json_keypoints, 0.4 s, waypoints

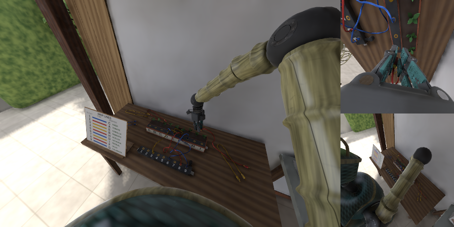R 716 58 228, -9 -20 -98, 91 -42 0, 12. Base. Head 23 42. Camera 127 33 863, 69 29 -66, 39 -92 0
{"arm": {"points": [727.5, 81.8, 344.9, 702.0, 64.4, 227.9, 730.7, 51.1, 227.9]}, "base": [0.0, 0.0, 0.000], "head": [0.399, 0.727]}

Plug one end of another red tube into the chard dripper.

{"arm": {"points": [730.5, 110.0, 283.2, 695.9, 79.8, 171.9, 712.0, 68.0, 171.8]}, "base": [-0.1, 0.0, 0.000]}
